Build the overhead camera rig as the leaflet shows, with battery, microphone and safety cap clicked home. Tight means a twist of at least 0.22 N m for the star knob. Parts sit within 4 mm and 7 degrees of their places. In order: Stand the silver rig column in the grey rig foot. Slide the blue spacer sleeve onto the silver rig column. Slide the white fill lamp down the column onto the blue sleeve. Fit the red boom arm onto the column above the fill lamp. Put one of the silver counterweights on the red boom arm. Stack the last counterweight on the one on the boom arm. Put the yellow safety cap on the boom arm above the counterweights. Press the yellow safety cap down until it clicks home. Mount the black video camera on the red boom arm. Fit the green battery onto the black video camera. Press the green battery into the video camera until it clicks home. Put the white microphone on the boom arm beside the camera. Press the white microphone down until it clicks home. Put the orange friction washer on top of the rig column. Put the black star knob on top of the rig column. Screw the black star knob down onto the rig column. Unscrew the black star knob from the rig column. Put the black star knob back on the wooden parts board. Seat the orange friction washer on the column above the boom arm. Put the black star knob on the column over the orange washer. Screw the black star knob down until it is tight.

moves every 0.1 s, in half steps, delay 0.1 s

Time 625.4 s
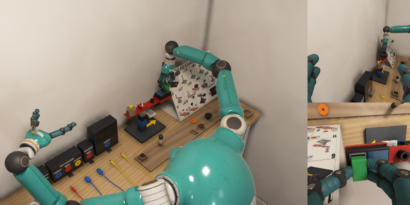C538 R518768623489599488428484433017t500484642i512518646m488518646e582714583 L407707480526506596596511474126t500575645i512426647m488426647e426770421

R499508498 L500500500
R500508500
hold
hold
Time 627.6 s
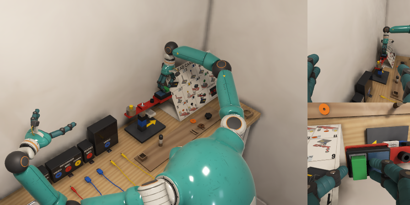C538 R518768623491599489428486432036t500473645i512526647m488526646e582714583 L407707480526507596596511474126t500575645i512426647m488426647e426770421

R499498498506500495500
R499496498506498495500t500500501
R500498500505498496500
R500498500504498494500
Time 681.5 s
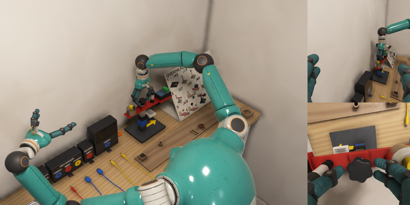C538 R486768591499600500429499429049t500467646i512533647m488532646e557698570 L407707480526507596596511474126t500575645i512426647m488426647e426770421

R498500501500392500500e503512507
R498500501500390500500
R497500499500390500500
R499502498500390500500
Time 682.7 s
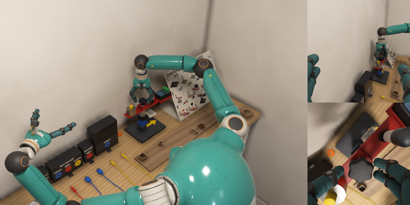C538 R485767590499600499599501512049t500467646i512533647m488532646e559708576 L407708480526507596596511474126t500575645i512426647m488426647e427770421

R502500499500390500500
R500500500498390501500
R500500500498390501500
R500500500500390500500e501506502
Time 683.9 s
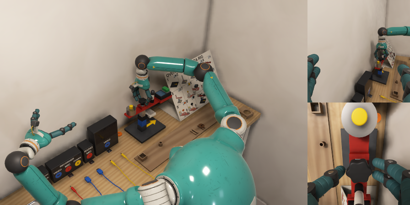C538 R486767590499600499426499568045t500469646i512531647m488530646e560715579 L407707480526507596596511474126t500575645i512426647m488426647e427770421

Rt500505500i500495500m500495500
Rt500505500i500495500m500495500
Rt500499500i500495500m500501500
R500500500500514500500t500502500i500499500m500499500e499492498
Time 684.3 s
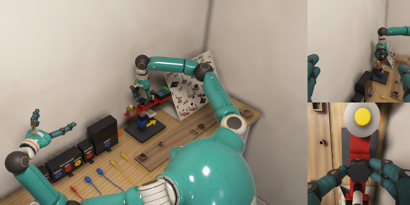C538 R486767590499600499423499564034t500474646i512524647m488525647e560715579 L407707480526507596596511474126t500575645i512426647m488426647e427770421

R500500500500558500500t500514495i500491497m500490497
R499500498500598500500t500525490i500484494m500482494
R500500500500614500500t500523491
R498500501500616500500t500521492e499486494
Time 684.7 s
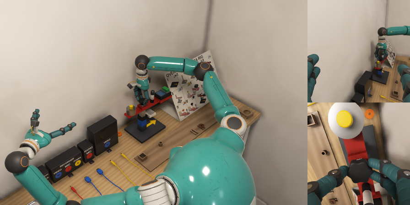C538 R486767590499600499454500589031t500476645i512523646m488524646e560714579 L407707480526507596596511474126t500575645i512426647m488426647e427770421

R498500501500618500500
R500500500500618500500t500521492i500484495
R499500498500616500500m500482495
R498498501500616500500e497482493
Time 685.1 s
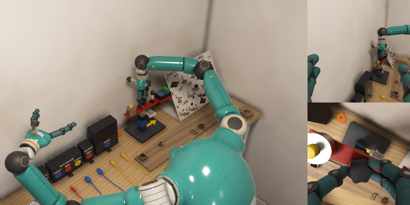C538 R486767590499600499539501592030t500476645i512522646m488524646e560712577 L407707480526507596596511474126t500575645i512426647m488426647e427770421

R498498501500616500500t500523491i500483494m500481494
R500500500500616500500i500482494
R500498500500616500500m500480493
R500498500502616499500t500524490i500481493
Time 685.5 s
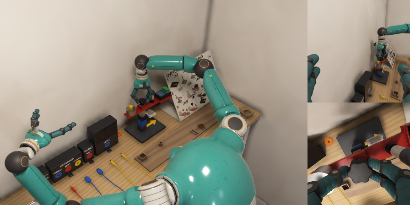C538 R486767590498600499596502529030t500476645i512523646m488524646e560709576 L407707480526507596596511474126t500575645i512426647m488426647e426770421

R500498500502616499500t500525490m500479493e495482489
R500498500500616500500
R501498502500618500500t500526489i500480493
R501498502500618500500i500480492m500478492
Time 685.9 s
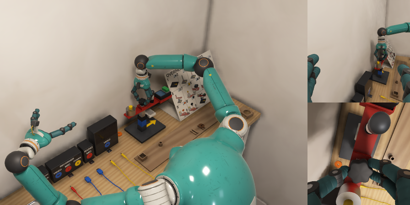C538 R486767590499600499584501446030t500477645i512522646m488524646e559705574 L407707480526506596596512474126t500575645i512426647m488426647e427770421

R501498502500616500500t500527488i500479492e498480490
R503498501502616499500m500477492
R503498501502618499500t500528488
R502498499502616499500i500478492
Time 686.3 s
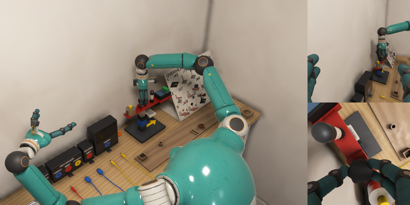C538 R486768591499600499512499401030t500477645i512522646m488524646e558702573 L407708480526507596596511474126t500575645i512426647m488426647e426770421

R502498499502616499500t500528487m500476491
R502498499502616499500e493478484
R502498499502618499500
R503498501502604499500t500519493i500485495m500484495
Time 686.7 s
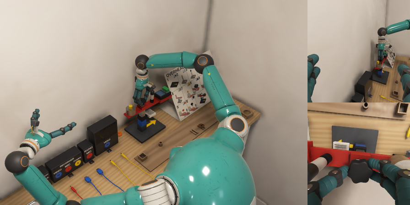C538 R486768590499600499440498420030t500476645i512522646m488524646e558698570 L407707480526507596596511474126t500575645i512426647m488426647e426770421

R501498502500562500500t500505499i500496499m500496499
R501498502500522500500t500499500i500501500m500501500
Rt500498500i500502500m500502500
Rt500497500i500503500m500503500
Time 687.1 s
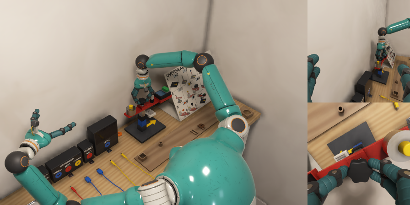C538 R486767590498600499405498469033t500475646i512523647m488525646e557696568 L407707480526507596596511474126t500575645i512426647m488426647e427770421

Rt500495500i500506500m500505500
Rt500493500i500508500m500507500
Ri500507500m500504500
Ri500503500
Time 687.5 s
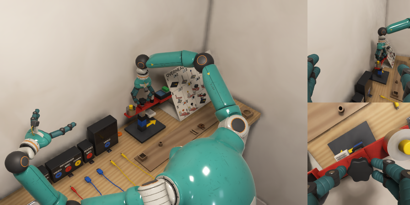C538 R486767591498600499405498469041t500471646i512528647m488529646e557696568 L407707480526507596596511474126t500575645i512426647m488426647e427770421

R499500498500494500500
R499502498500456500500
R500502500500412500500
R499502503500388500500
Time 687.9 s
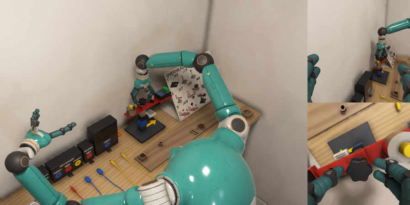C538 R486767590498600499410498457049t500467646i512533647m488532646e557697569 L407707480526507596596511474126t500575645i512426647m488426647e427770421

R499500503500384500500
R498500501500384500500e501514508
R497498499500382500500
R497498499500382500500
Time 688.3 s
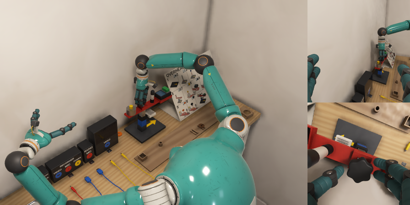C538 R486768591499600499463499407049t500467646i512533647m488532646e558701572 L407707480526507596596511474126t500575645i512426647m488426647e427770421

R498504501500384500500
R497500499500384500500
R499498498500382500500
R499500498500384500500e502510505
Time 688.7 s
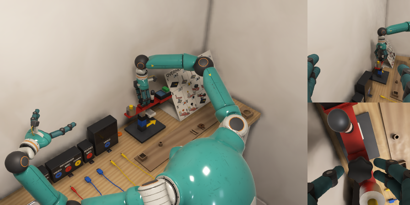C538 R486768591499600499558500418049t500467646i512533647m488532646e559705574 L407708480526507596596511474126t500575645i512426647m488426647e427770421

R499500498500384500500
R499500498500382500500
R500500500500382500500
R499500498498384501500
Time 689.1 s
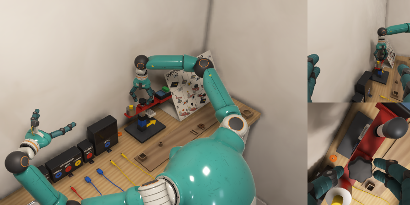C538 R486768590499600500600501493049t500467646i512533647m488532646e559708575 L407707480526507596596511474126t500575645i512426647m488426647e427770421

R501500497500384500500e502508505
R502500499500382500500
R501500497500382500500
R499500498500384500500
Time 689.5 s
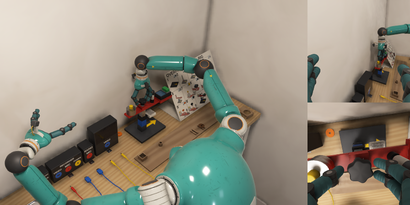C538 R486768590499600500569501572049t500467646i512533647m488532646e560710577 L407708480526507596596511474126t500575645i512426647m488426647e427770421

R500498500500384500500
R502500499500382500500e502508504
R503500501500384500500
R501500502500384500500
